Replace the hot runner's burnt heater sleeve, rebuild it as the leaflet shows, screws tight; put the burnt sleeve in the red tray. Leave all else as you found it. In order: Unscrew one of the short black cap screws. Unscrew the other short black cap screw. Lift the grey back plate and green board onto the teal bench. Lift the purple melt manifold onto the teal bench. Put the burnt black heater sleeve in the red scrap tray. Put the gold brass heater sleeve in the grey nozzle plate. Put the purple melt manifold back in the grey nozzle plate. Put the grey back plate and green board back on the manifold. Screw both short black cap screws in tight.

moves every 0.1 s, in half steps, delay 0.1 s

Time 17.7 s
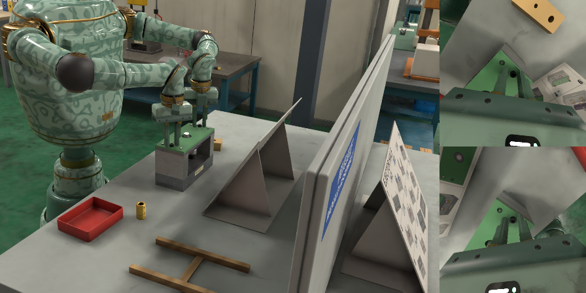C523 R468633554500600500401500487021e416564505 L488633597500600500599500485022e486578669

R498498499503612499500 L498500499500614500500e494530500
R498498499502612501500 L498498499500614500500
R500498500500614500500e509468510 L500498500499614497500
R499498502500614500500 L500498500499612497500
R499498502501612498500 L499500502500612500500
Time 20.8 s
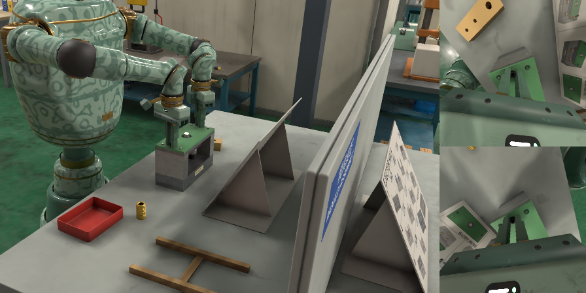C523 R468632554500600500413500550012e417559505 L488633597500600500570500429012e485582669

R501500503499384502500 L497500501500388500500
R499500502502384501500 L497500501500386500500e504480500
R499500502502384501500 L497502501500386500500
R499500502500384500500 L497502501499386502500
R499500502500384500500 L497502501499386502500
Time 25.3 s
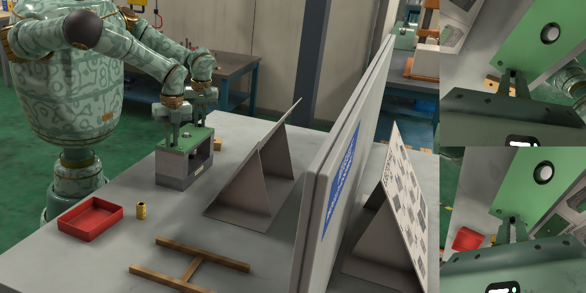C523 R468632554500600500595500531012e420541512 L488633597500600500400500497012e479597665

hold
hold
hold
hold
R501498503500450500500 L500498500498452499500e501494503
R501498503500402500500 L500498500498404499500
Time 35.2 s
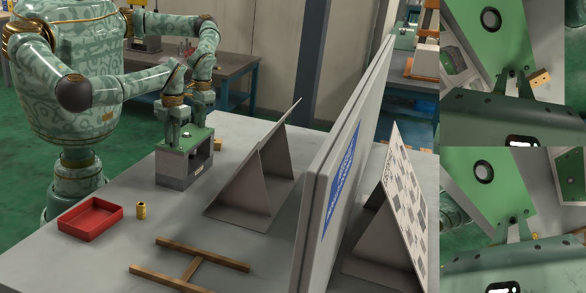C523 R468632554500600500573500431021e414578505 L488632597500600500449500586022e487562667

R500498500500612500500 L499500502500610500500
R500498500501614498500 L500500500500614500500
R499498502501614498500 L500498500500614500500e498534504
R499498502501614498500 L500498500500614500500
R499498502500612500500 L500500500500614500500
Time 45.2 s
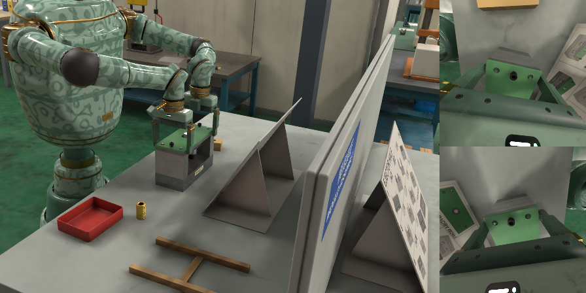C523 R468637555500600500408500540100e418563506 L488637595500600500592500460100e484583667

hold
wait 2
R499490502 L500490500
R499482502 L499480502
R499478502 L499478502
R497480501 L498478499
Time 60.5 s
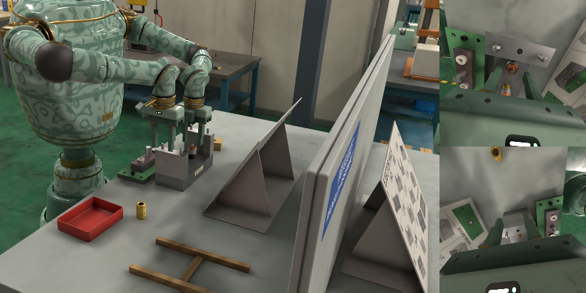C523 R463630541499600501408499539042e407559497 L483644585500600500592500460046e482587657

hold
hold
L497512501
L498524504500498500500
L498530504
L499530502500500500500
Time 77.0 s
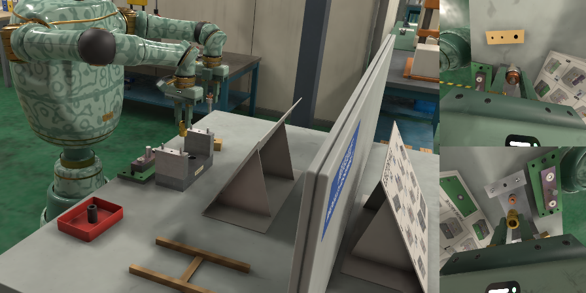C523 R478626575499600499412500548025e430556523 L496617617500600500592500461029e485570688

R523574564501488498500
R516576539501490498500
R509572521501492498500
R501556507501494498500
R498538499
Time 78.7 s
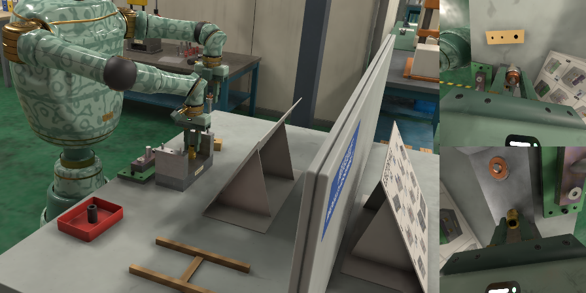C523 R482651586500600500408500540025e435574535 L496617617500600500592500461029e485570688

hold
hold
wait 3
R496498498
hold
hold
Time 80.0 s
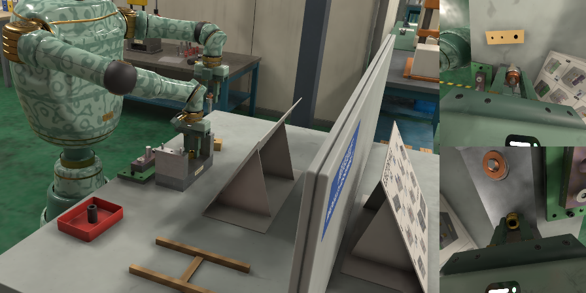C523 R482656586500600500408500540025e434577536 L496617617500600500592500461029e485570688

R496504498
hold
hold
R496502498500500500517
hold
hold
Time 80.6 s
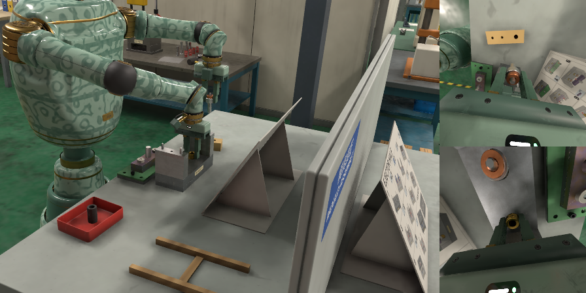C523 R481657585500600500408500540042e434577535 L496617617500600500592500461029e485570688

hold
R500488500
R500468500
R488448497502500501520
R469438491504500500500
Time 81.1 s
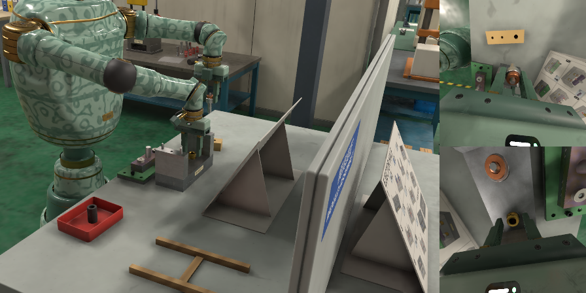C523 R481650585500600501408500540061e434573533 L496617617500600500592500461029e485570688

R446444484505500498500 L495490491
R423458476505500498500 L490480478
R408474470507500499500 L480478455
R405488469508500497500 L470488427
R405502469507500499500 L463504408
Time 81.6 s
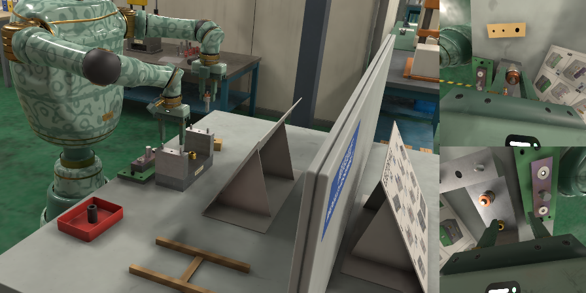C523 R460641579504600506408501540062e425565514 L492614607500600500592500461029e487567678

R405512469507500499500 L460520405e500516407
R415520475507500499500 L464540415
R432530480506500500500 L471566434
R455534488 L483578458
R476532494502498501500 L491578479
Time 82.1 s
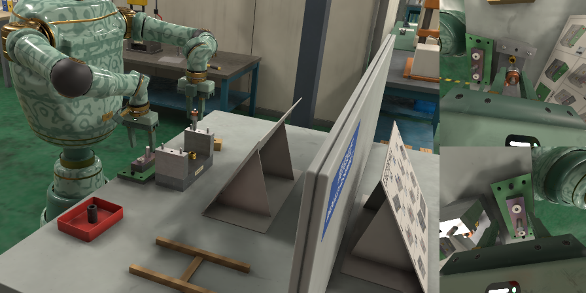C523 R440648572505599512408500540062e412570501 L484630586500600500592501460029e485576658

R490522498 L497566492
R496510500 L498548499
L497528501
L499512502
hold
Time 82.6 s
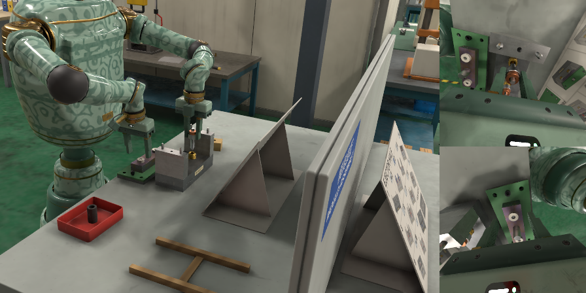C523 R439650572505599513408500540062e411572501 L483639585500600500592500460029e483584658

hold
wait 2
L497516501
L498536499
L500544500
L500544500
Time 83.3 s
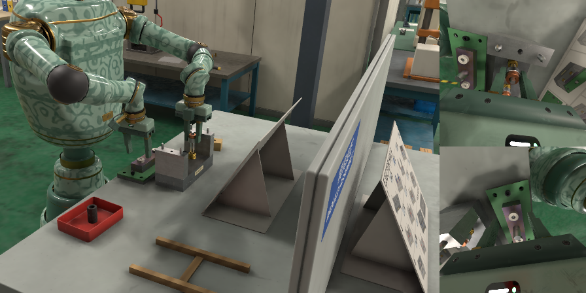C523 R439650572505599513408500540062e411572501 L483645585500600500592500461029e482588657

L497538501
L497528501
L500514500
L500504500
hold
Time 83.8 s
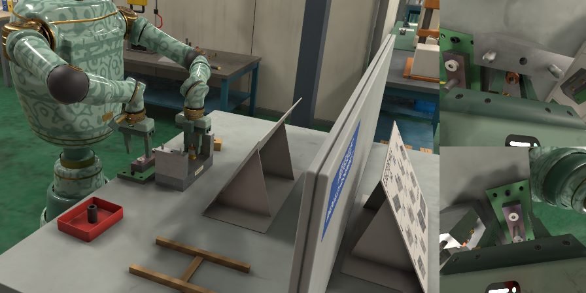C523 R439650572505599513408500540062e411572501 L483653585500600500592500461029e480592657

hold
L497502501500500500517
hold
hold
L500498500
R500504500 L500486500
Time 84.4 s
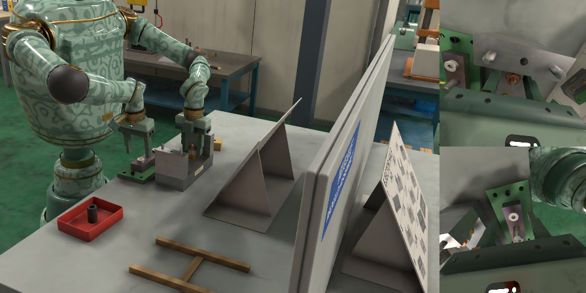C523 R439650572505599513408500540062e411572501 L483653586500600500592500460046e480592657

R500516500 L500466500
R498518499 L497450503
R497510501 L490440504497502501500e511474509
L468446510495502502516
L439462522495500502500
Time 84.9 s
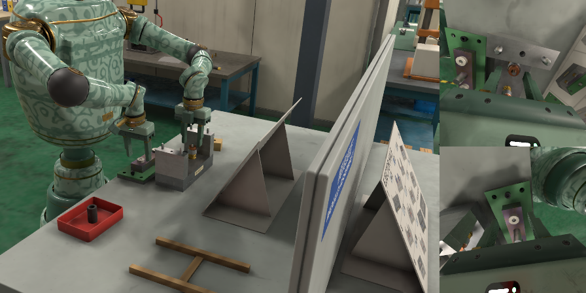C523 R439653572505599513408500540062e411575501 L482642586500600498592500460047e483586660

L418482531494500504500
R498498499 L406496532493502506500
L406512532493502506500
L417528528494502504500e489536521
L438544519494500504500
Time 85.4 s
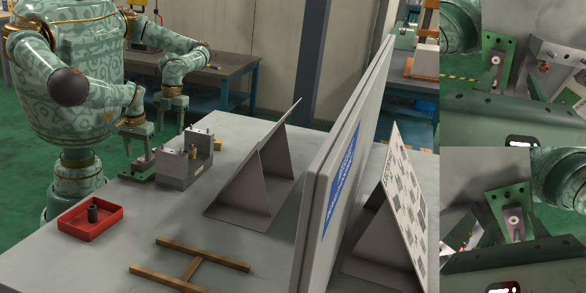C523 R439653572505599513408500540062e411574501 L457641594497600491591499459062e482589667

L465558511496500505500
L482556506497502503500
L493542501
L498526499497500501500
L500510500
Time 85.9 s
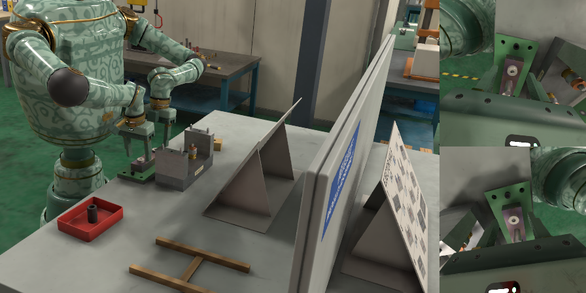C523 R439653572505599513408500540062e411574501 L452653596495599488591500458062e478599671

hold
hold
hold
hold
R500514500500502500500 L500514500
R500528500 L500528500
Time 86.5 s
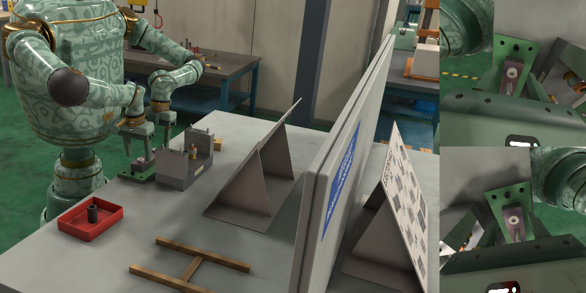C523 R439654572505599513408500540062e411575501 L452655596494599487591500458062e478600671

R498534499500502500500 L498532499
R497532501501502498500 L498530499500498500500
R497524501 L498526499
R500516500500502500500 L500520500
R500510500
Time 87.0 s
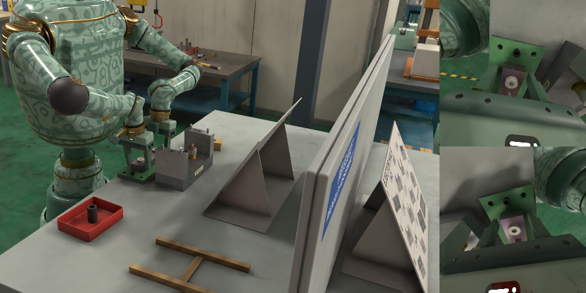C523 R439662572506599513409500542062e411581502 L452663596494599488591500459062e475604672

R500504500500500500462 L500502500500500500462
hold
hold
hold
hold
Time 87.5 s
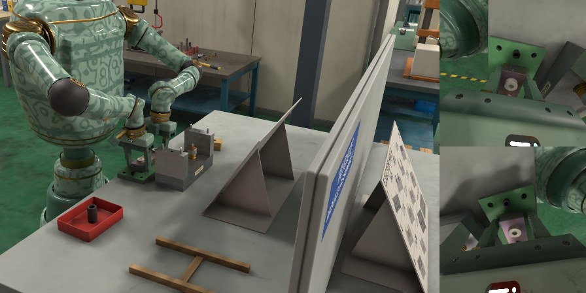C523 R439662572506599513409500542043e410581502 L452663596494599488591500459044e475605672

R500500500
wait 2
R499492502 L499492502
R499484502 L499484502
R500478500 L500480500
R498480499 L498482499
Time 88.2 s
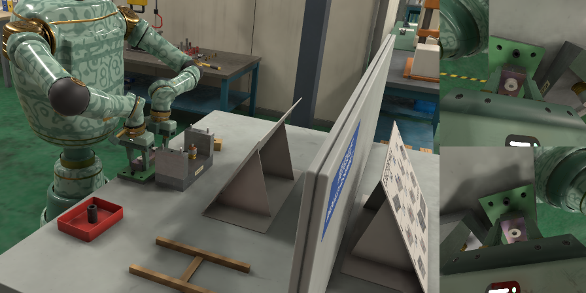C523 R439661572506599513409500542044e411580502 L452661596494599488591500459044e476603672

R498482499 L497488501
L499492502
hold
R499494502
R497492501 L499494502
R500474500 L499476502
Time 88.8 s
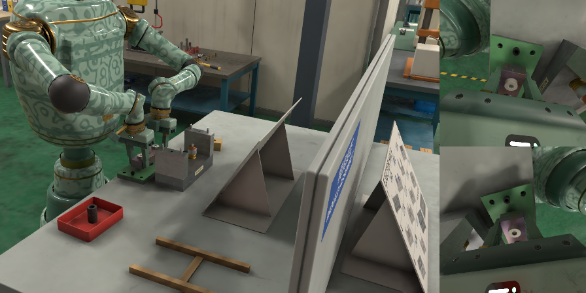C523 R439659572505599512409500542044e411579502 L452660596494599487591500459044e476603672

R500454500 L499456502
R503436499 L502438501
R507426499 L506426500
R512424496501498498500 L512422498e520454493
R518426494 L517424496500498500500
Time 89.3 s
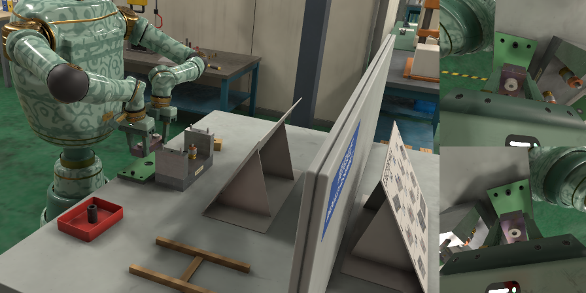C523 R441645572506599513409500541044e411567500 L453646595495599488591500459044e481592670

R525430491 L524430495
R535434489 L535434493
R547444487 L548446490
R557456483500498500500 L557456487
R564472481 L563472485500498500500
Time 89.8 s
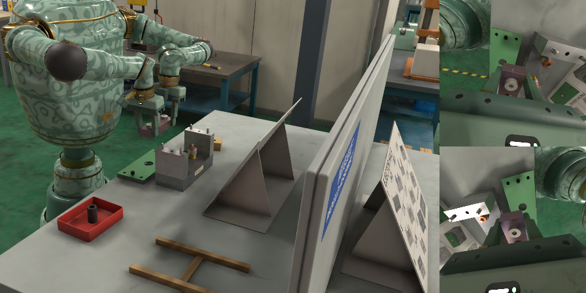C523 R452628569505599513408499540044e412557501 L465628592494599488592500460044e485581669

R568484478 L568486483
R568500478 L569500481
R564512481499500497500 L565512484e496518490
R550524484 L550524489498498499500e492528492
R532532490 L534532492e492526494
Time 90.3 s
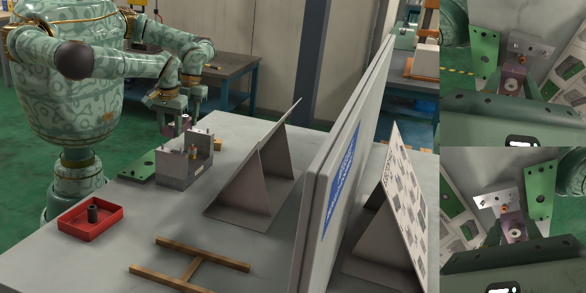C523 R469629564505599513408499539044e417561505 L481630588494599488592501461044e484583667

R516530494499500497500 L517530496e493520497
R503522497 L504522500
R499510497
R498500499 L499500502
hold
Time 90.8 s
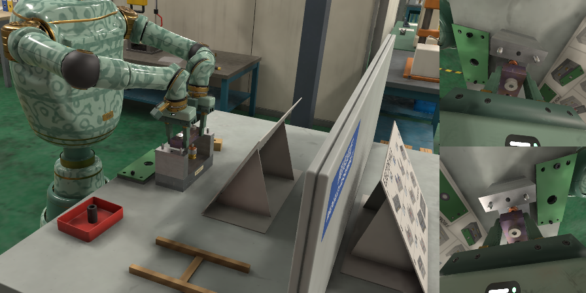C523 R472636563505599513408500539044e418564507 L484637587495599487592500461044e483587666

hold
R498496499
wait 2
R498508499 L498506499500500500500
R498522499 L498518499500502500500
R498530499 L498526499
R498528499 L498528499
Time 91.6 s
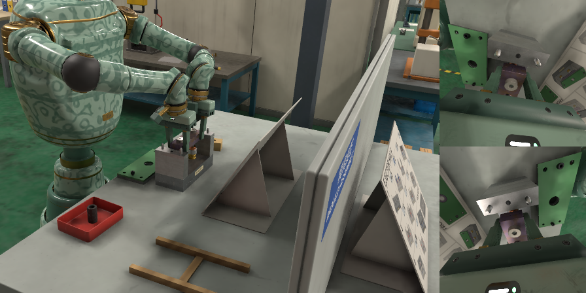C523 R472641563506599514408500540044e418568507 L484641587495599488592500461044e482590666

R497522501498498499500 L496522500
R497514501 L497514501500502500500
R497504501 L497506501
R497500501
hold
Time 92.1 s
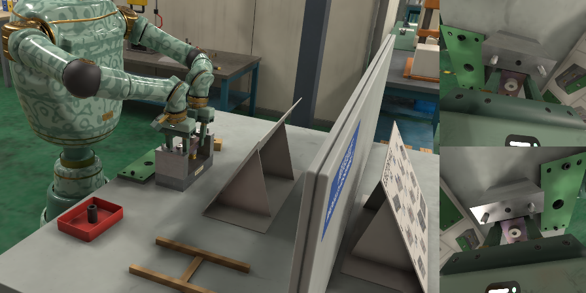C523 R472645563506599513408500540044e418570507 L484645587495599487592500461044e481592666

hold
R500504500498498499518 L498504499500502500518
hold
hold
hold
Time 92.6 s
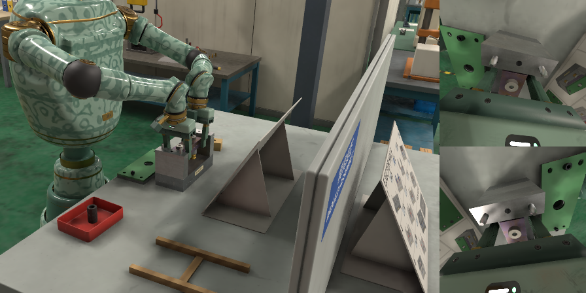C523 R472646563506599513408500539062e419571508 L484646587495599488592500460062e481593666

R497486501 L499484502
R497464501 L499462502
R496440500499500502540 L494442504500500500540
R488420502497500501540 L485430511503500499540
R467414501497500501534 L462432523504500500537
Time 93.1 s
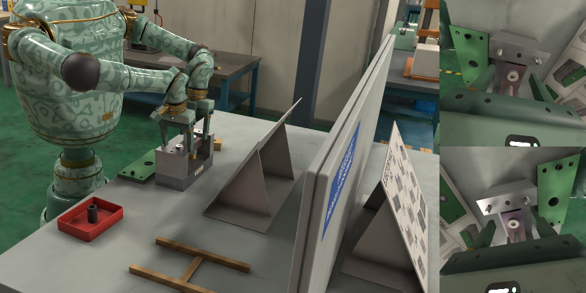C523 R471633563506599512408501539102e418563506 L483635588495599488592499460102e483585666

R438424502497500503500 L434444538507500499500
R416442504494500504500 L417462548508498497500
R401460504494500504500 L410480553507498499500
R401484504494500504500 L418510550507500499500e501498513
R410512503e477486484 L433542541507500499500e495526507
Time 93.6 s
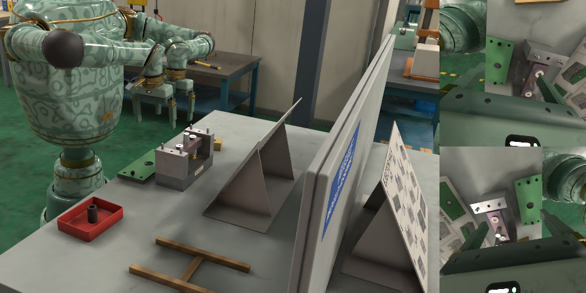C523 R449620564504600507408501539110e409551499 L462627600498600493592499461110e486578672

R428546502496500505500 L453572528506500500500e488548502
R450578501496502505500 L473594517506500500500e481562499
R470598500494500504500 L488596508507500499500e477566499
R483604499495500502500 L494586504505500498500
R491596501495500502500 L497568501
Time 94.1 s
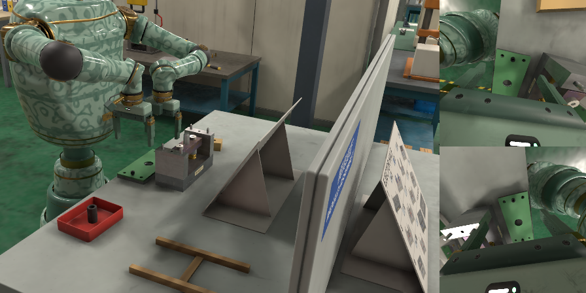C523 R437641564501600502408500539110e410562499 L455650604500600499592500461110e481593672

R496586500 L497550501501498498500
R498566499497500501500 L499528502
R498546499 L500510500500500500500
R500526500
R500510500
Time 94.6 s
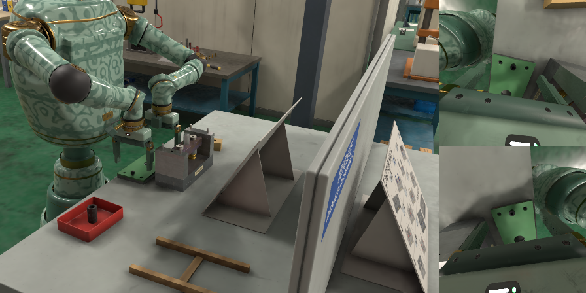C523 R436658564500600500408500539110e412573502 L455658604500600500592500461110e479598672

hold
hold
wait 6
R499514502 L500514500
R499528502 L500528500
R500534500 L500534500
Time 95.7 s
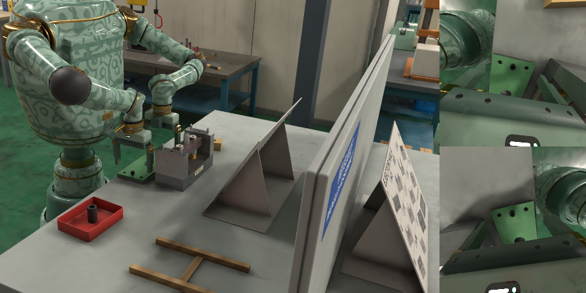C523 R436661564500600500408500539110e412576503 L455661604500600500592500461110e478599672

R498532499 L500532500
R498526499 L500526500
R499518502 L497518501
R500510500 L500508500
R500502500500500500470 L500502500500500500470
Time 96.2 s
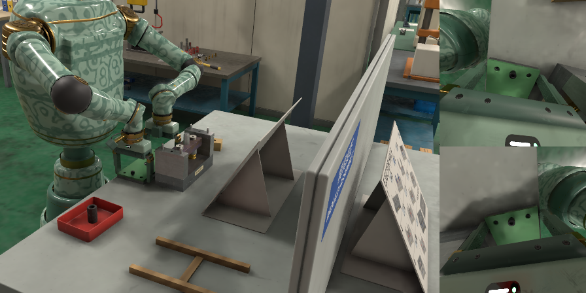C523 R436667564500600500408500539110e412580504 L455667604500600500592500461110e476603673

R500500500
L500500500
hold
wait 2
R499484502 L500484500
R499468502 L500470500
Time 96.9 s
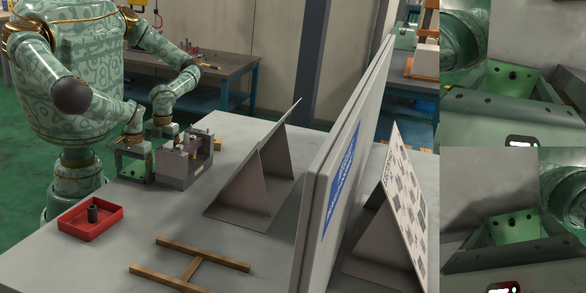C523 R436667564500600500408500539100e412580503 L455667604500600500592500461100e476603673

R500460500 L500462500
R497460501 L497466501
R497472501 L499480502
L502486501
hold
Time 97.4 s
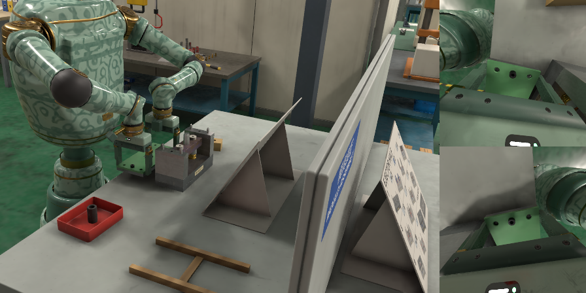C523 R436661564500600500408500540100e412575503 L456661604500600500592500461100e478599673

L497492501
hold
hold
hold
R499474502 L500474500
R499452502 L500452500
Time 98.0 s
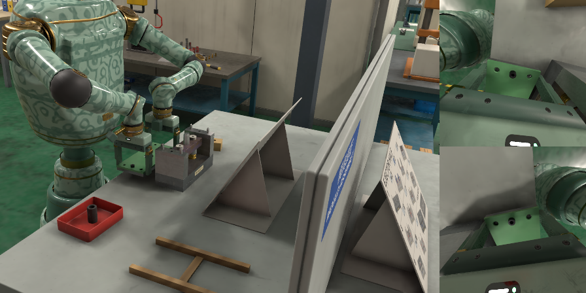C523 R436660564500600500408500539100e412574502 L455660604500600500592500461100e479598672

R500436500 L500436500
R499428502 L499428502e518460494
R502422501 L502422501e518456494
R503422499 L504422500500502500500e521446491
R505422498 L507422499
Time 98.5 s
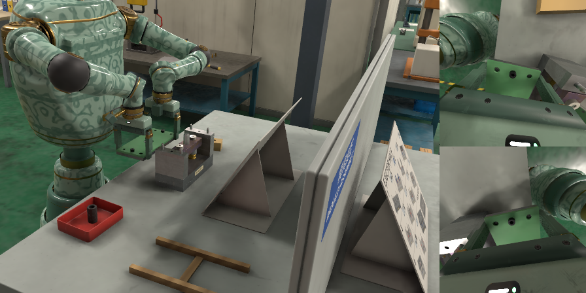C523 R437643564500600500408500539100e412561500 L456643604500600500592500461100e484586671

R510424498 L512424498
R521426496 L521428496
R532432492501500498500 L534432492
R546446489 L548446488
R557460483 L559460484
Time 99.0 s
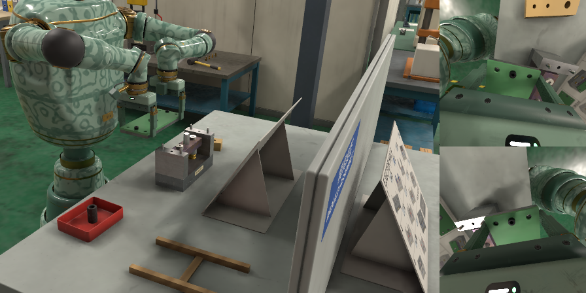C523 R442624562500600500408500540100e411549501 L462624602499600500592501460100e487572670

R564474481 L566476482501500498500
R569486481499500497500 L571486482e499504493
R568496483 L568496483e497516492
R563504483 L565504484e498514490
R552510485 L554510486e498514488
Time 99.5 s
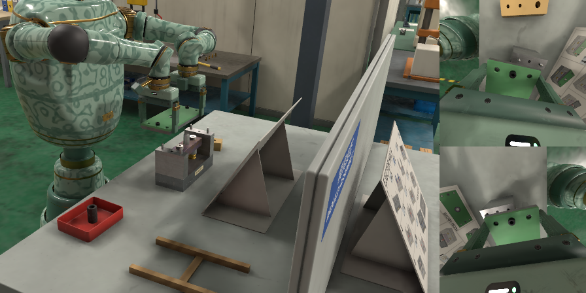C523 R461622557500600500408500540100e415550504 L480622597499600500592501460100e486574669

R538516488 L540516488e498514490
R519518495 L522518494e496514494
R504516500 L506516500501500498500e496512498
R497506501 L499506502e500504500
Le500498500
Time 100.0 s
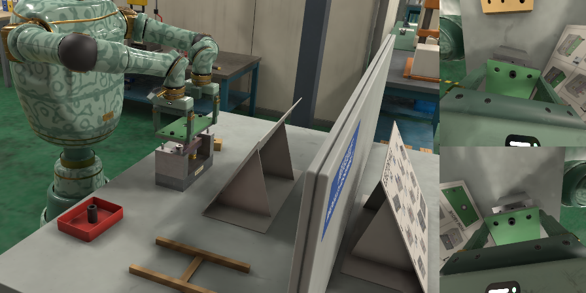C523 R468628555500600500409500541100e418555506 L488628595500600500592500460100e486578667

R497494501
hold
hold
hold
R496506500 L494506500
